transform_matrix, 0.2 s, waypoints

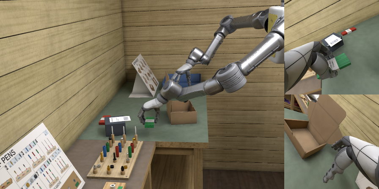R 616 -277 149, 7 5 -100, 80 59 8, 104, tips 9 -10 133, 25 112 135, 6 112 135, -11 113 132. L 769 199 81, 9 -20 -97, -99 -11 -7, 43, tips 14 -20 134, 25 -79 135, 7 -80 135, -11 -80 131. Base. Camera 500 1900 720, 17 -95 -27, -99 -16 -5
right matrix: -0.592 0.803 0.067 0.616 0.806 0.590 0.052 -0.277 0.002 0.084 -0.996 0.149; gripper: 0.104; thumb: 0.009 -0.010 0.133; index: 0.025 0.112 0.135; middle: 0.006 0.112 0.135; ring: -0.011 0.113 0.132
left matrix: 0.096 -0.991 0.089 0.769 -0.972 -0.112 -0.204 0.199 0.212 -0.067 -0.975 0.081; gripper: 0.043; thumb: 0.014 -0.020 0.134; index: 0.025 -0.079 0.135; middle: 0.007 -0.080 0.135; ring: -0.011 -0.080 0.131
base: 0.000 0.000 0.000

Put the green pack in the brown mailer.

right matrix: -0.592 0.803 0.067 0.616 0.806 0.590 0.051 -0.277 0.001 0.084 -0.996 0.149; index: 0.024 0.112 0.135; middle: 0.006 0.113 0.135; ring: -0.012 0.113 0.132
left matrix: 0.080 -0.994 0.081 0.732 -0.970 -0.096 -0.222 0.213 0.228 -0.061 -0.972 0.111; gripper: 0.028; thumb: 0.016 -0.046 0.128; index: 0.024 -0.067 0.132; middle: 0.007 -0.073 0.133; ring: -0.011 -0.077 0.131
